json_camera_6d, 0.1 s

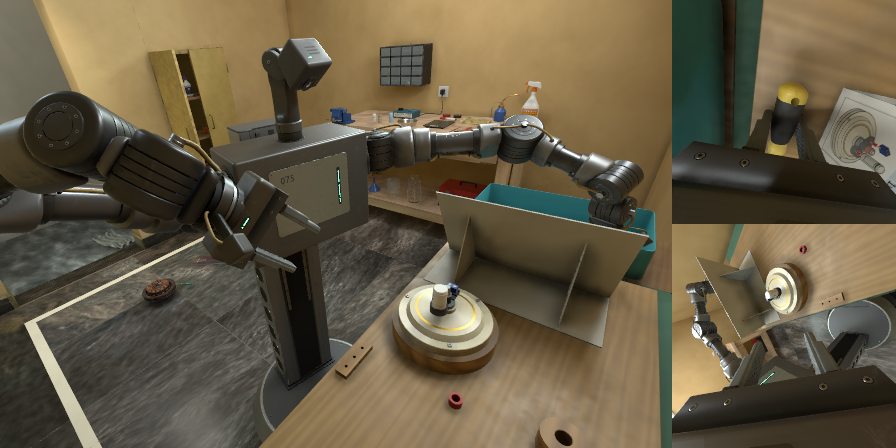R -55 32 476, 63 39 67, -53 85 0, 56. L 695 139 900, 7 88 48, -65 40 -64, 33. Base. Camera 634, -7 -87 -48
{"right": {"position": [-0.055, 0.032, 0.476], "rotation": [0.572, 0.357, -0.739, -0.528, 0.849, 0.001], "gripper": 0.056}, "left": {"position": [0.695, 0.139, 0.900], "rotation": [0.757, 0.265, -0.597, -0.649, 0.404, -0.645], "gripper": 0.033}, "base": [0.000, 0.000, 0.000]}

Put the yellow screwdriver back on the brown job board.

{"right": {"position": [-0.055, 0.032, 0.476], "rotation": [0.572, 0.356, -0.739, -0.528, 0.849, 0.000], "gripper": 0.056}, "left": {"position": [0.695, 0.140, 0.900], "rotation": [0.758, 0.265, -0.596, -0.649, 0.403, -0.645], "gripper": 0.052}, "base": [0.000, 0.000, 0.000]}
